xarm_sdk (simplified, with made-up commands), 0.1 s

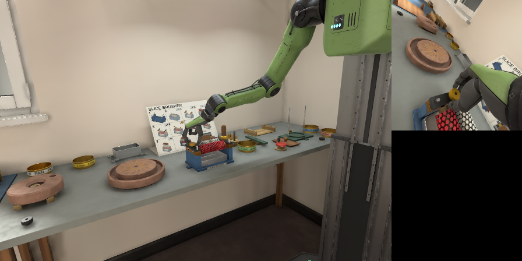R 428 -474 124, 3 -12 -99, 72 -69 10, 31, tips 15 24 125, 24 70 125, 6 70 125, -10 40 65. Base. Camera 829 452 438, -40 -88 -25, -90 42 -5
arm.set_servo_cartesian([428.3, -473.5, 123.6, 174.1, 3.7, 46.1])
arm.set_gripper_position(271)
arm.move_thumb(14.6, 24.2, 124.7)
arm.move_index(23.6, 70.0, 125.5)
arm.move_middle(5.8, 69.6, 124.8)
arm.move_ring(-9.9, 40.1, 65.1)
base.move(0.0, 0.0, 0.0)

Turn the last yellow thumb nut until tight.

arm.set_servo_cartesian([428.9, -472.8, 122.5, 173.6, 3.6, 47.1])
arm.set_gripper_position(277)
arm.move_thumb(13.6, 23.1, 124.8)
arm.move_index(23.5, 69.7, 125.4)
arm.move_middle(5.8, 69.7, 124.7)
arm.move_ring(-9.9, 40.3, 65.5)
